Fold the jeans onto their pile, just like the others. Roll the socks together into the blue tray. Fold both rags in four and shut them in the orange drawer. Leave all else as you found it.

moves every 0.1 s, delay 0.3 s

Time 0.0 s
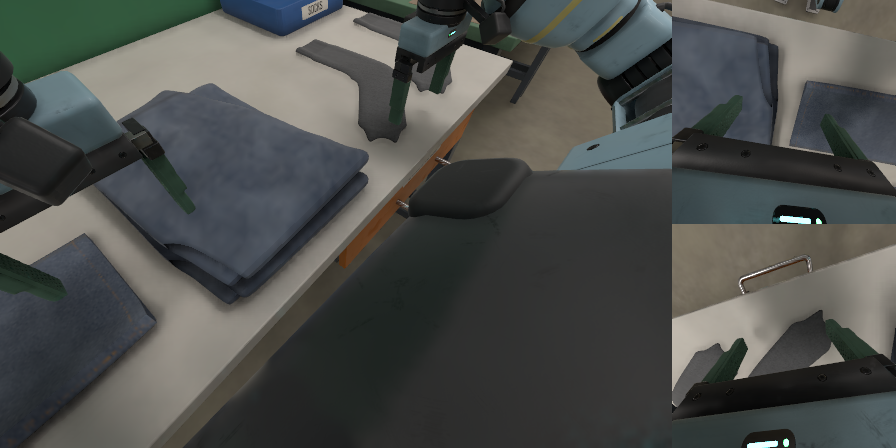C556 R535570363499600500431500427110e603546341 L453555286501600500432501427110e406509226 E453557

hold
E508499
E528495
E557490
E590483
E619478
E641474
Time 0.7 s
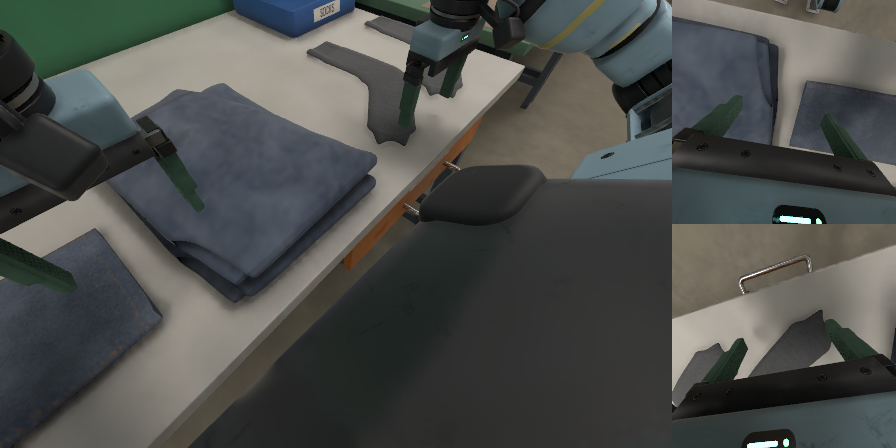C555 R547571359499600500425500434110e613546331 L457555291501600500425501433110e406509234 E459556

E654472
E658471
E652473
E636475
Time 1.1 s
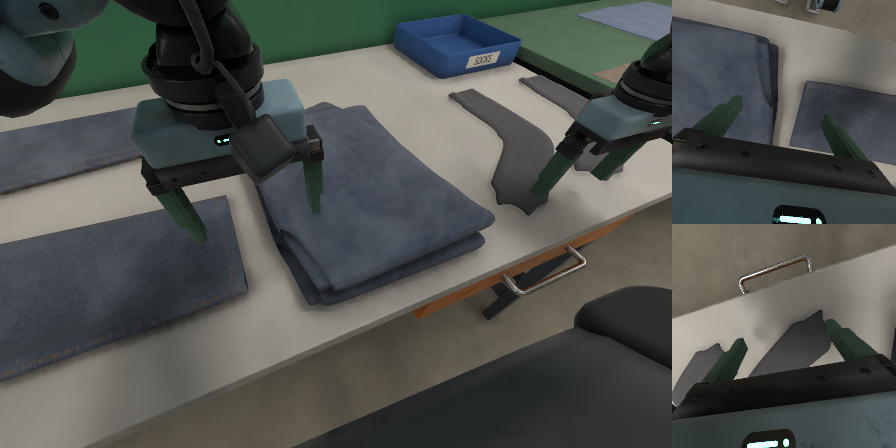C549 R604572316500600501401500483110e645547257 L492557304501600500402501483110e418510284 E491550

E612480
E581485
E547492
hold
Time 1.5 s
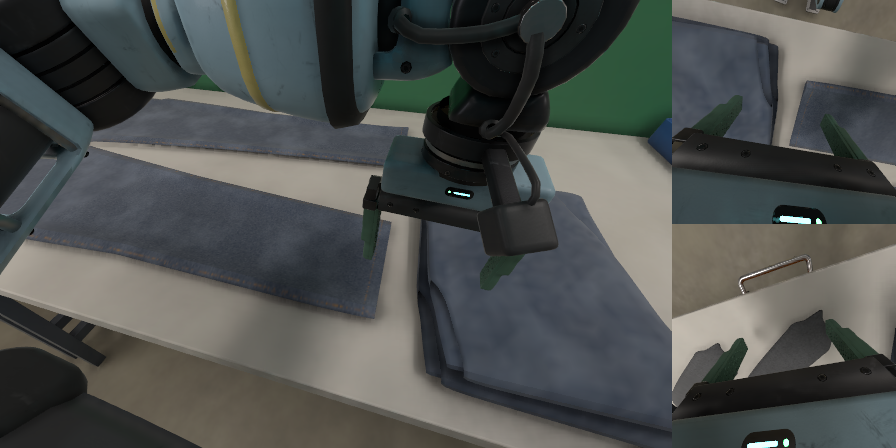C543 R631573241500600501410500543110e630549170 L532558296501600500409501542110e460512322 E526544

hold
hold
hold
hold
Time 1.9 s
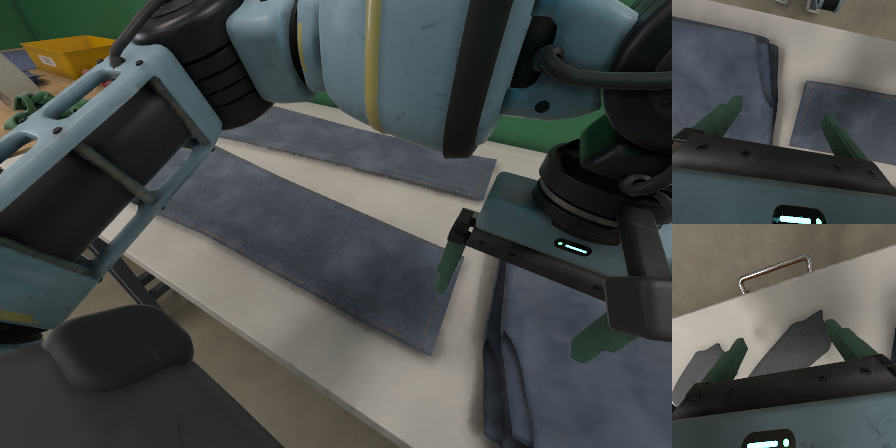C541 R630574220500600501418500557110e618549149 L541559290500600500417501556110e474512327 E535542

hold
E503498
E520491
E551480
E585466
E612456
E622452
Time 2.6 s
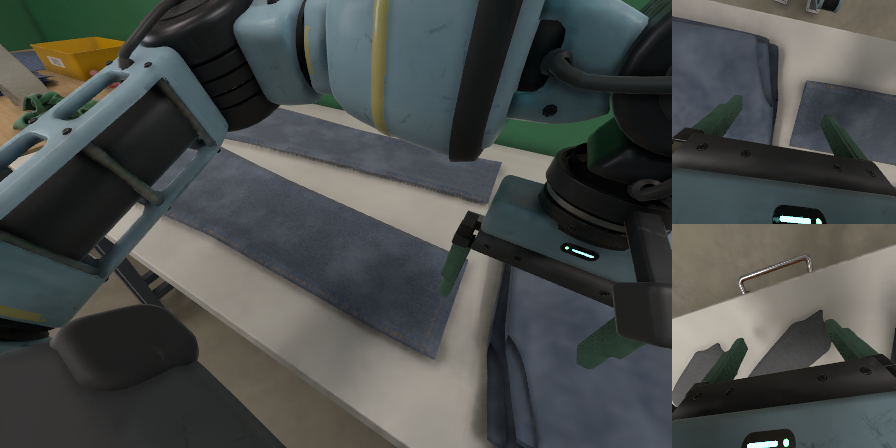C540 R629574214500600501420500560110e614550144 L544559288500600500420501560110e478512328 E537541

E615455
E590464
E555478
hold
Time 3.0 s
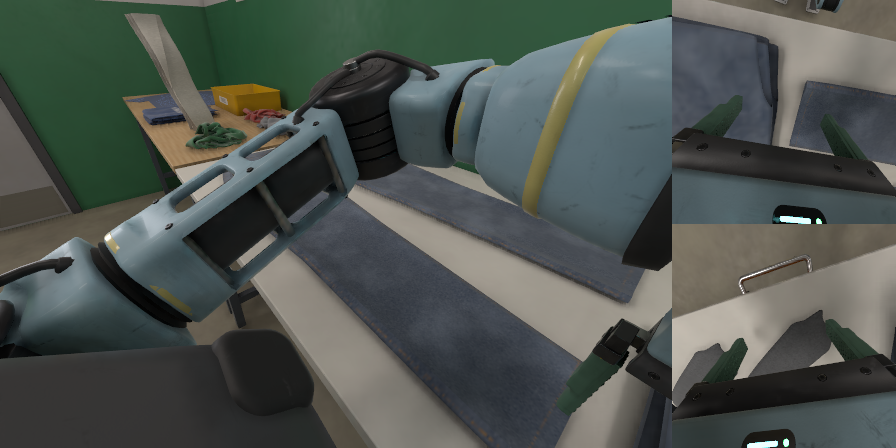C530 R607577158501600501455500589110e563553102 L563562262500600499454501589110e522515326 E563531

hold
hold
hold
hold
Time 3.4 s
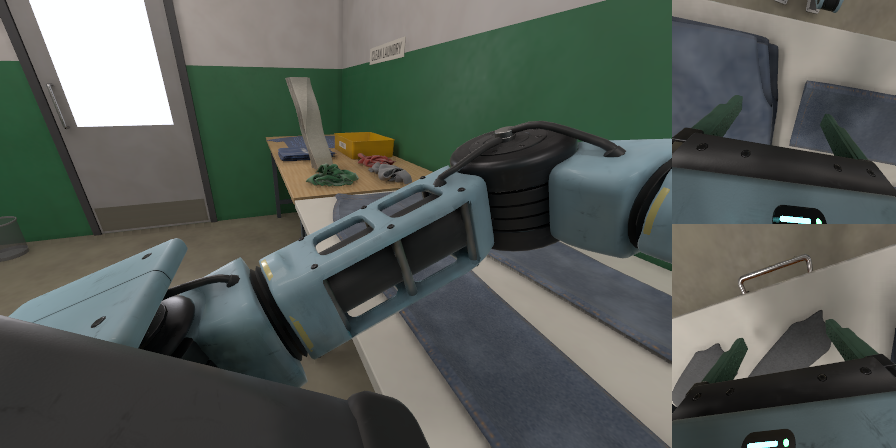C524 R585579134501600500478500598110e529554090 L568564245500600499478501597110e544517318 E578525

hold
E498500
E489500
E471500
E448500
E422500
E398500
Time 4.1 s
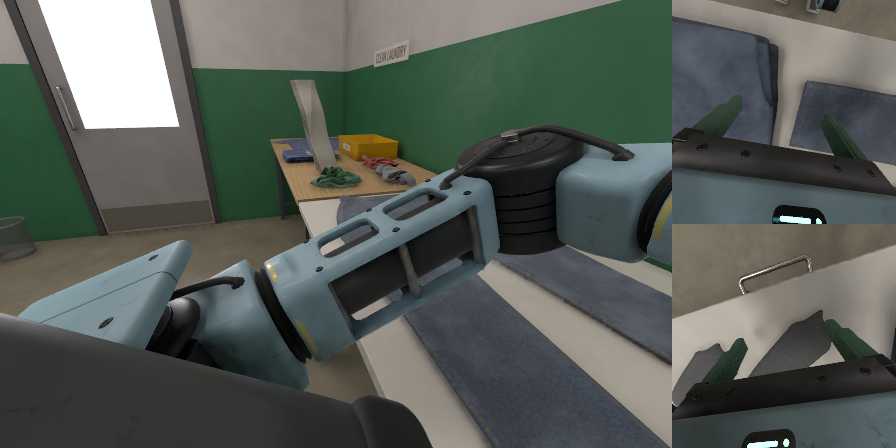C524 R587579135501600500477500597110e531554090 L568564246500600499476501597110e542517318 E577525

E377500
E358500
E342500
E330500
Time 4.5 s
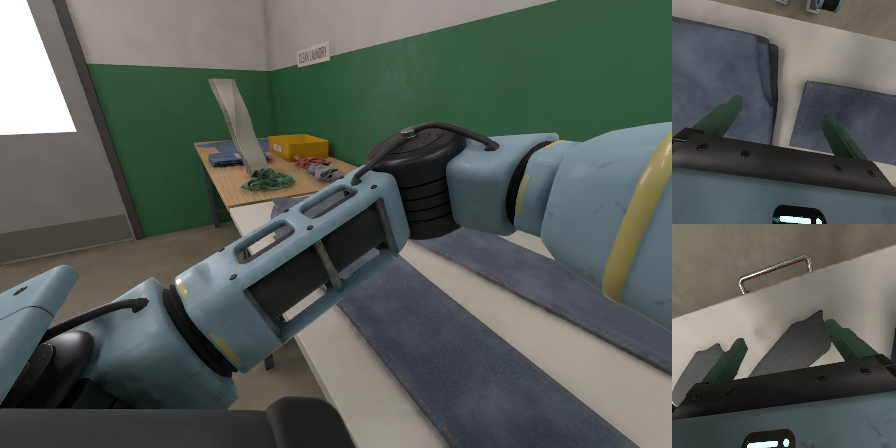C524 R614579169501600501446500584110e577554108 L559564268500600499445501584110e511517327 E557525

E322500
E318500
E319500
E323500
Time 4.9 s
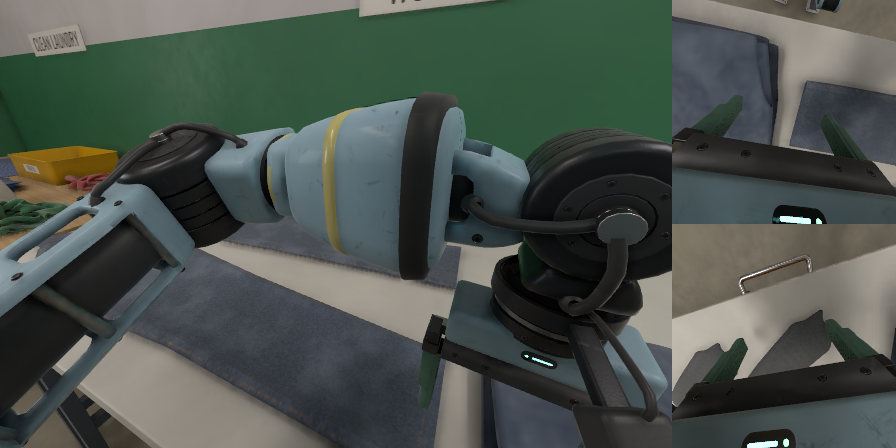C524 R629579254500600501405500531110e638554183 L524564296501600500405501531110e450517313 E518525

E332500
E345500
E361500
E381500
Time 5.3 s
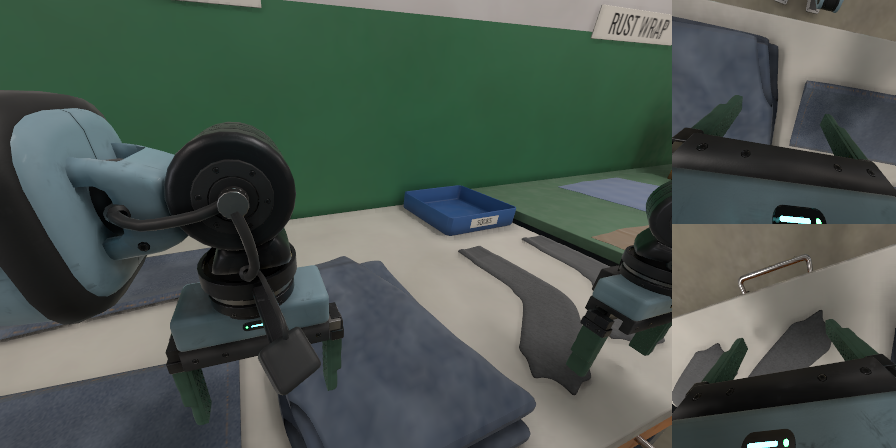C524 R577579337499600501410500456110e633554293 L472564294501600500411501455110e408517253 E474525

E403500
E428500
E455500
hold
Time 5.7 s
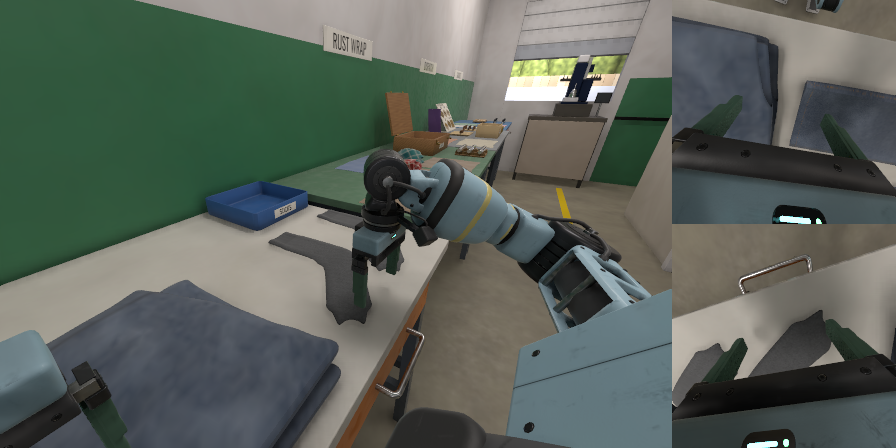C524 R505579362499600500450500413110e576554356 L443564267500600501451501413110e412517197 E440525

hold
hold
hold
hold
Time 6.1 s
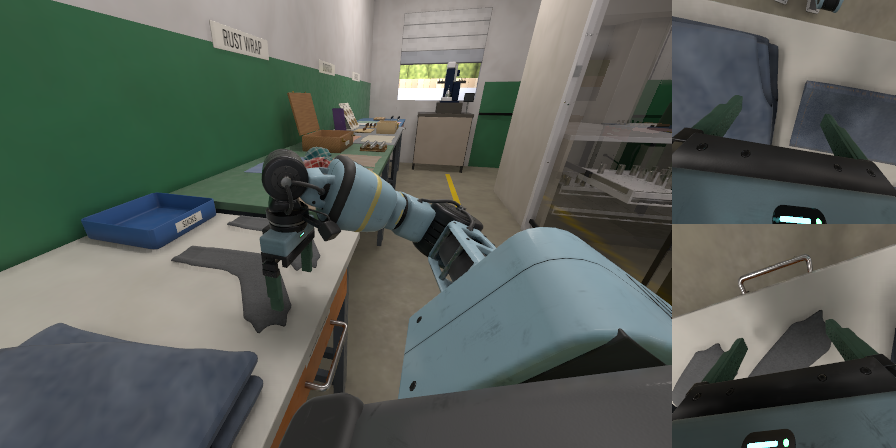C524 R479579360499600500469500405110e550554369 L437564255500600501470501405110e421517180 E428525

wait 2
R500499500 L500498500
R500495500e500496500 L500495500e499502501
R500490500e500491500 L501490500e498502502
R500484500e500487499 L501485500e499497502
R500481500e499485499 L500481500e501491502
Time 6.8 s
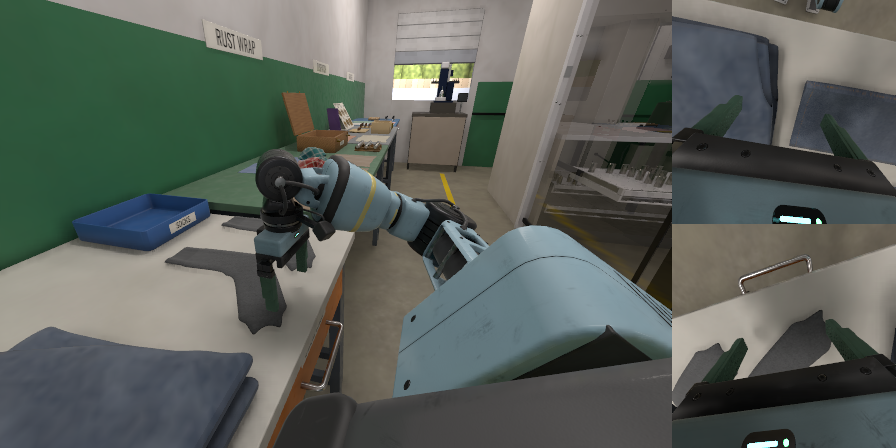C524 R478579360499600500469500405110e549554369 L437563255500600501470501405110e421517180 E428525

R500478500e498485499 L500477500e502488502
R500474500e496484499 L500474500e502486502
R500472500500500501500e497481499 L500473500500500501500e503484502
R500476500e499481499 L500477500e502484501
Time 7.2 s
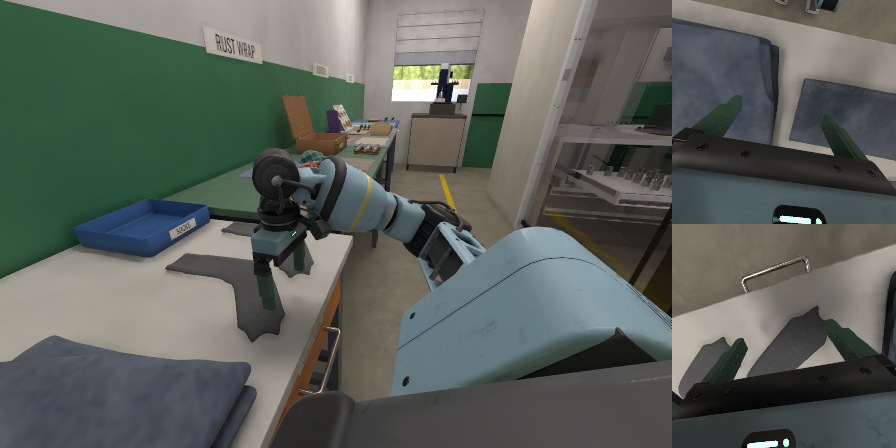C524 R476578360499600500469500405110e546555369 L435563255500600500470501405110e419522182 E428525

R500479500e500479499 L500479500e502484500
R500478500e500477499 L500477500e503481500
R500477500e501476500 L500477500e503481500
R500480500e500480500 L500480500e502484500
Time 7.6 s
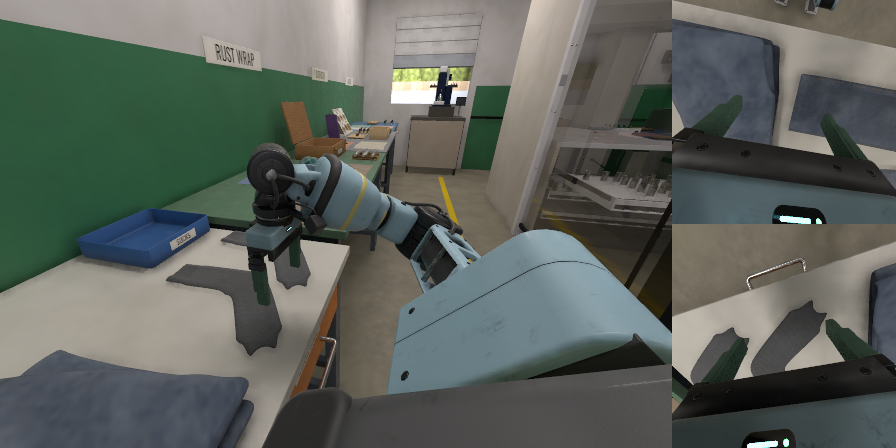C524 R474577361498600500469499405110e543556370 L433562256499600501470500405110e418524183 E428525

R500482500e500482499 L500482500e502485500
R500480500e501480499 L500479501e503481500
R500477500e501478499 L500477501e503479500
R500476500e500477499 L500477500e504479499
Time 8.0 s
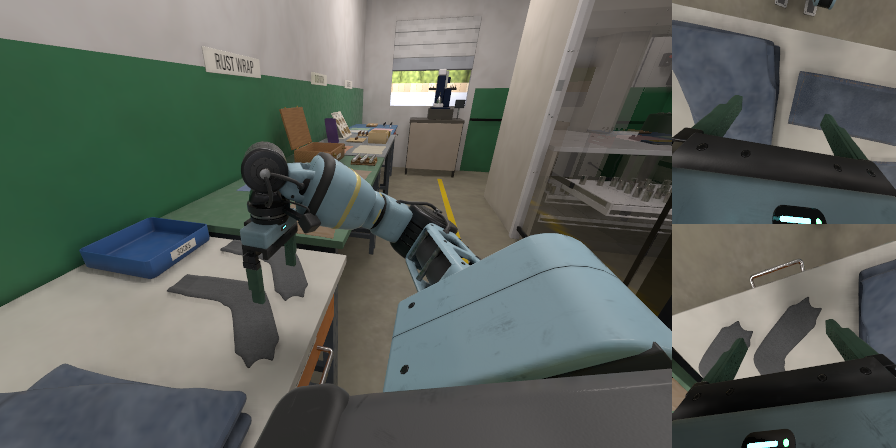C524 R472576362498600500469499405110e541556370 L430561257499600501470500405110e417525184 E428525

R500477500e501477499 L500476500e504479499
R500478500e502477499 L501478500e504480499
R500478500501500501500e502478498 L501478500501500501500e505479498
R500477500e501478498 L500477500e505478498
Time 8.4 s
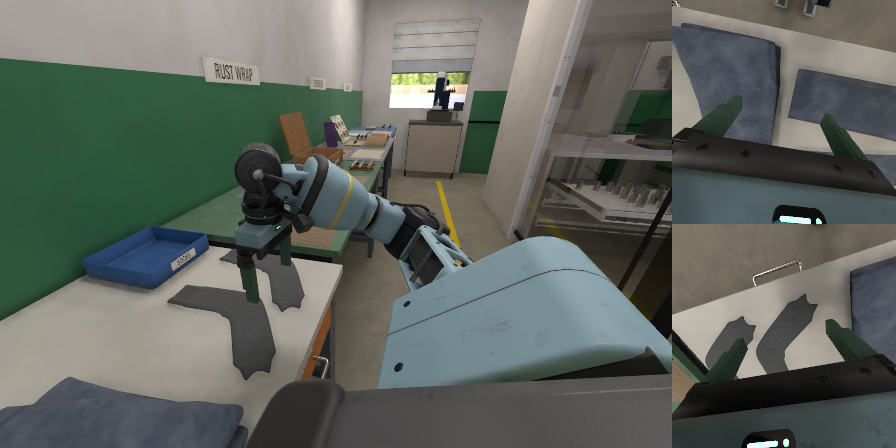C524 R469577363498600500470499405110e538557371 L427561258499600501470500405110e415526185 E428525

R500477500e501477498 L500477500e506477499
R500479500e501478498 L500480500e507479499
R500480500e502479497 L500480500e508479499
R501479500e502478497 L500478500e509477498
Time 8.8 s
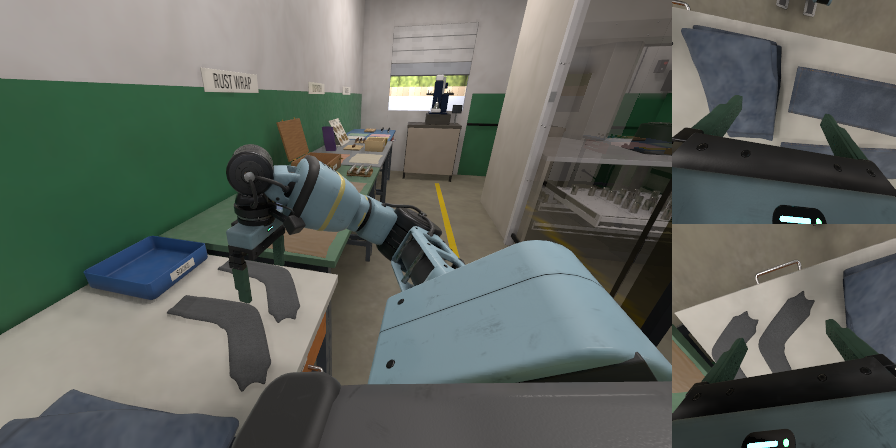C524 R464578364497600501470500405110e534558371 L423562259498600502470501405110e413528186 E428525

R501480501e502478497 L501480499e510478499
R500482500e501480496 L500482499e511480499
R500484500e502479495 L499484500e513480499
R500488500499500499500e503480494 L499489501500500499500e514482499
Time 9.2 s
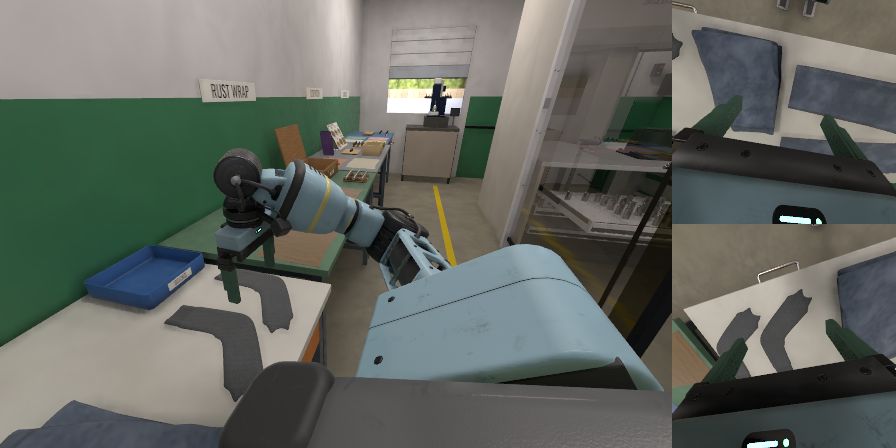C524 R458580366497600501470500405110e529559372 L417564261499600501470501405110e411529187 E428525

R500495500e501487496 L500495500e510491500
R499501501500500499500e499495498 L499501500499500499500
hold
hold
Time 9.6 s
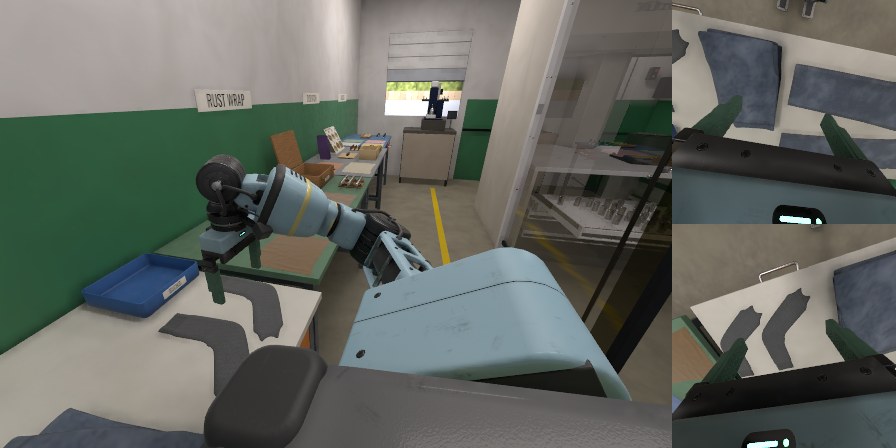C524 R448584369498600500470499405110e520562373 L407569264499600501470501405110e406533190 E428525

hold
hold
L500499500
R500499500 E510506
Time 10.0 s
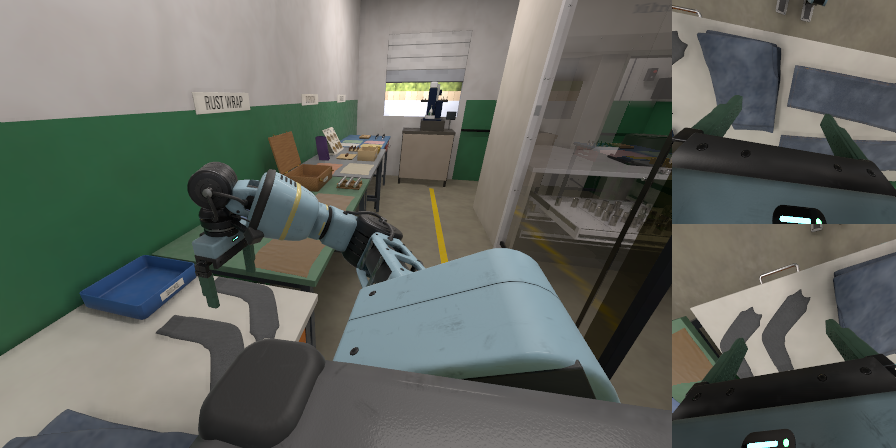C524 R448586370499600500470500405110e519563373 L406570265500600500470500405110e406534190 E428525

E534520
E567540
E600560
E627575
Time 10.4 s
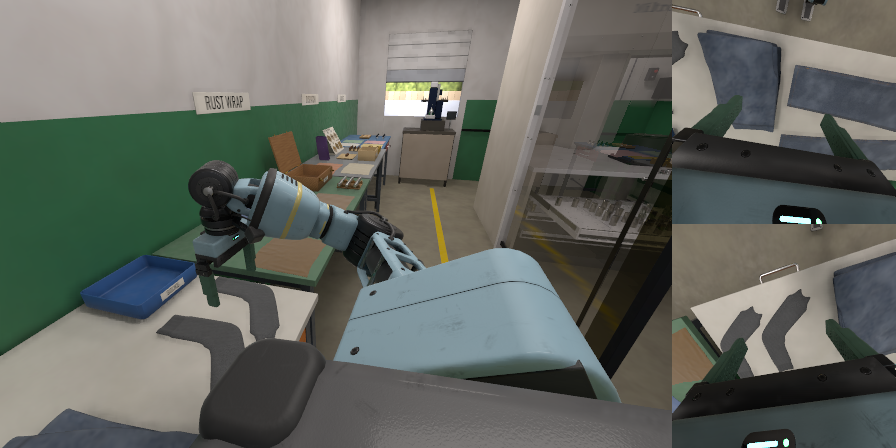C525 R450585371499600500468500405110e522563373 L407570267500600500468500405110e405534192 E429526

E642584
E643585
E631579
E607564
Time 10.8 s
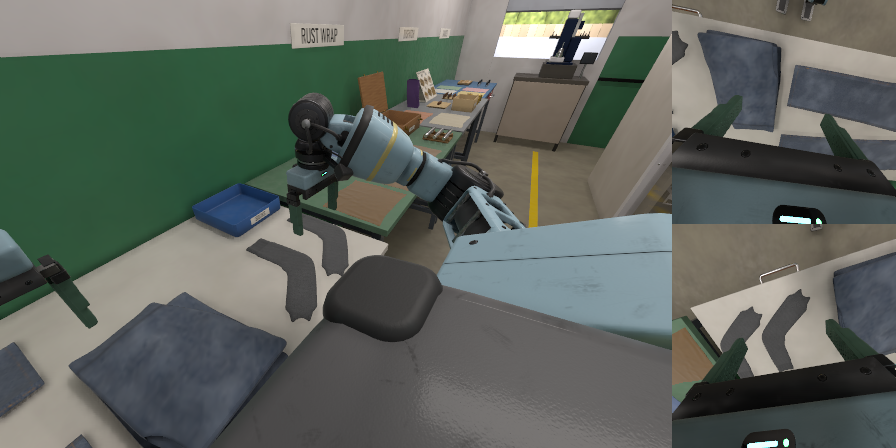C539 R512581382499600501432500427110e578558355 L429566305500600500432500427110e397530238 E453540

E573544
L500499500
hold
hold
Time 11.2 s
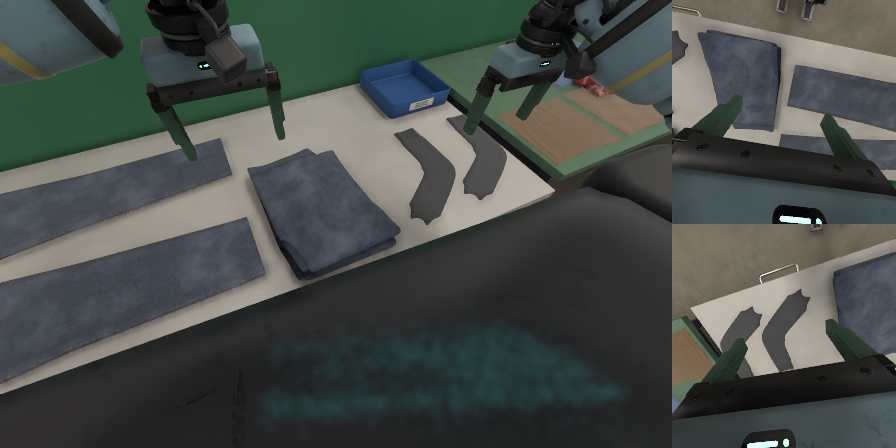C558 R587576359499600501404500473110e629554302 L476561336500600500404500473110e414526296 E485559

hold
hold
hold
hold
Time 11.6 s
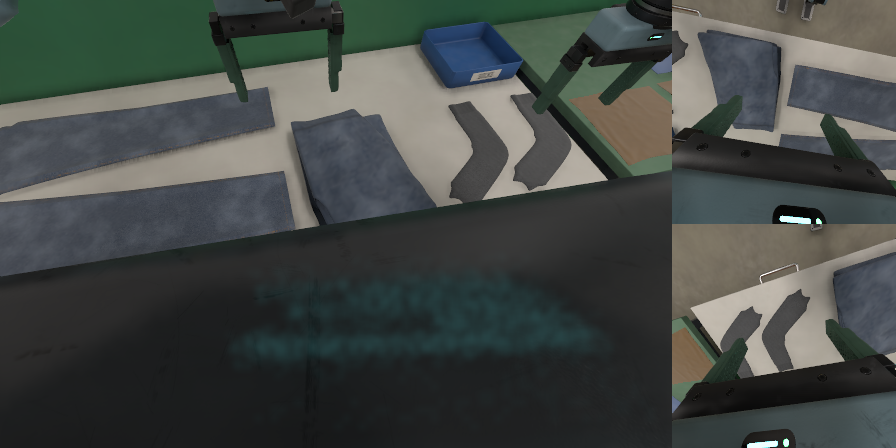C561 R597576352500600501402500482110e634553291 L485561339500600500402500482110e419525305 E490562

R500500502500508500500e500497501 L491500499500493500500e491495496
R500501503500515500497e500494501 L482501498500485500497e482490493
R499500504500518500500e500493501 L477502499500482500500e479492492
R499501504500518500496e500493502 L478503498500483500500
R500500505500517500500e500492501 L479501499500483500500
R501501504500517500500e500493501 L479502499500483500496
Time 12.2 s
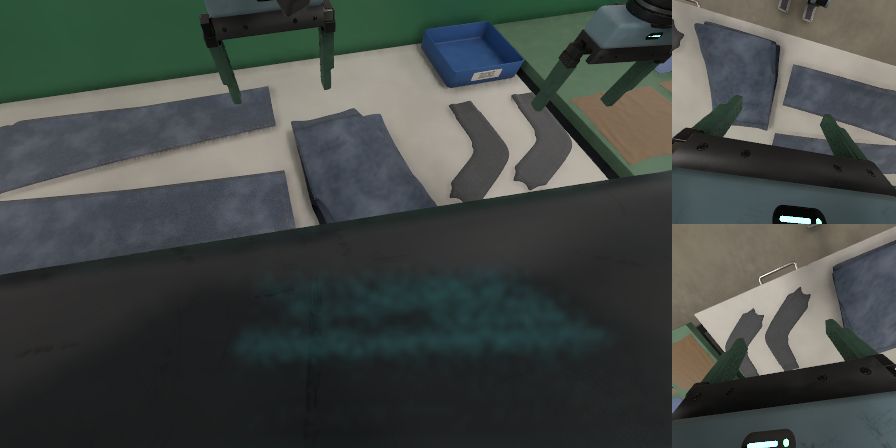C561 R597576353500600501400500496107e634552291 L480561339500600500405500468107e413522302 E490562

R500500504500518500500e499496502 L479502498500483500500
R499501504500518500497 L478504498500482500500
R499500505500517500507 L478502499500482500500
R500501504500517500500 L478502499500483500497
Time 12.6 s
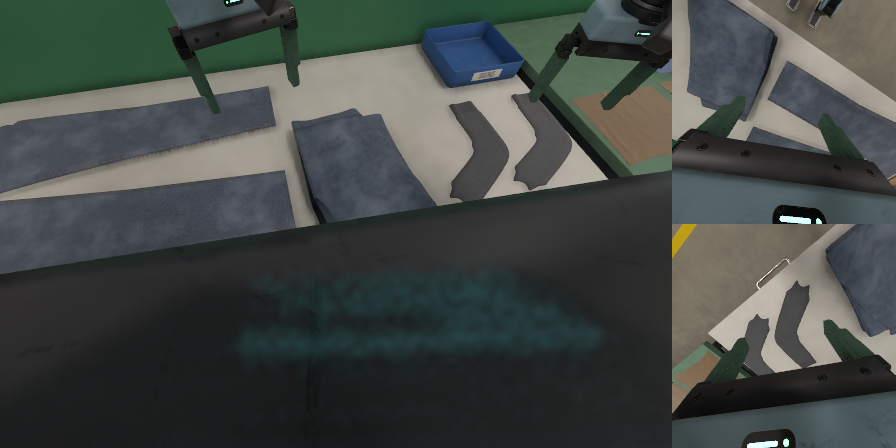C561 R597576355500600501403500522105e634549292 L471562338500600500416501445103e405523299 E490562

R500501504500517500500e499498502 L478503499500483500500
R500501504500517500496 L478503499500483500500
R500500505500517500500 L478502499499483500500
R499501505500517500500 L478502499500483500497
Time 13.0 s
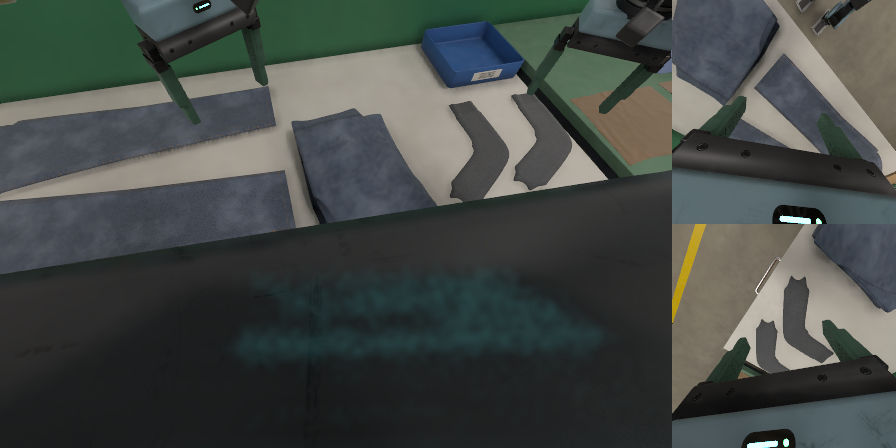C561 R597577356500600500412500547102e633549293 L462563338501600501434501425100e398523295 E490562

R499501505500518500500e499497502 L478503499500483500500
R500501504500518500497e500494501 L478503498500483500500
R500500504500517500507 L478503498500483500500
R500501504500517500500 L477503499500482501496
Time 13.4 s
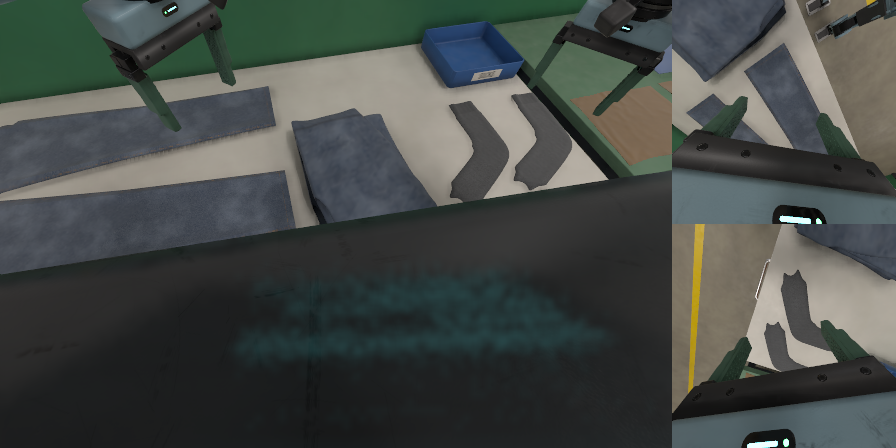C561 R597577358500600500427500568098e632549295 L452564337501600501455501411097e391524291 E490562

R499501505500517499500 L477504500500482501500
R499501505500518499497 L478503500500483500500
R499501504500518500500 L478503499500483500500
R500501504500517500496 L477504499500483500497
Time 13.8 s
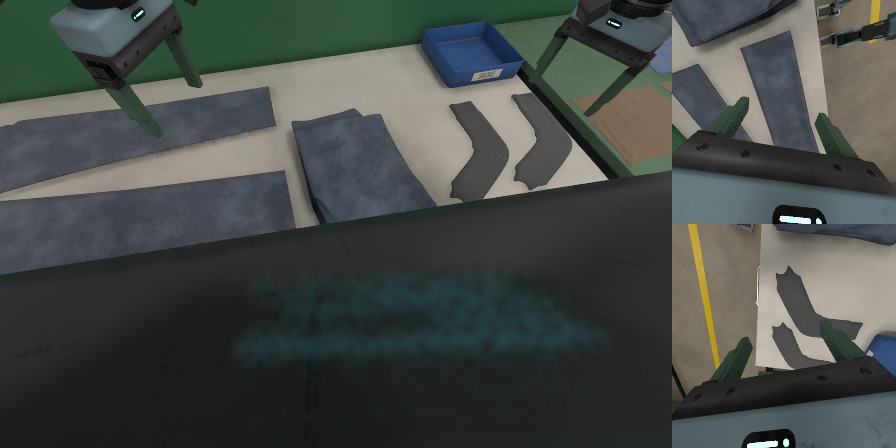C561 R597578360500600500447500585095e632548296 L443566337500600500480500402093e385525286 E490562

R500501504500517500500 L477504499500483500507
R499501505500517500500 L477503499500483500500e489499488
R499501505500517500500 L477503499500483500500
R499500505500517500497 L478503499500483500497
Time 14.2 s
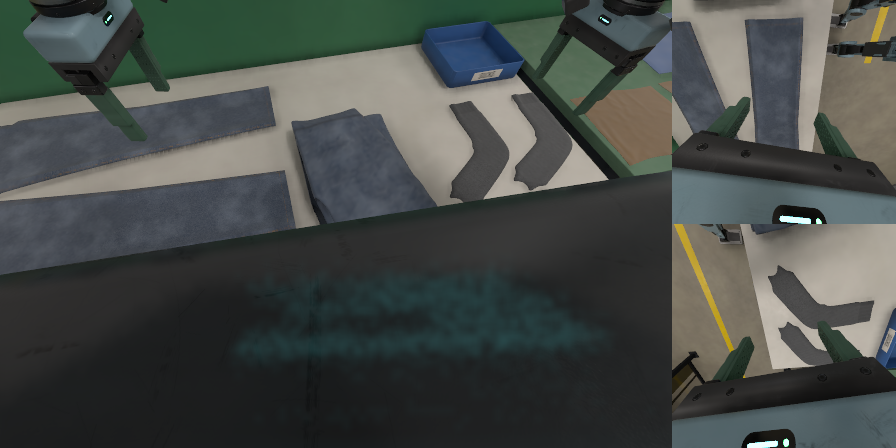C561 R596578362500600500471500596090e630549297 L433568336500600500505500400090e380527281 E490562

R499500504500517500507 L478504499500483500507
R499501504501517500500 L477504499500483501506
R500501505501517499500e499496502 L476504500500483501500
R500501505500517500497e499493502 L477504500500483500500
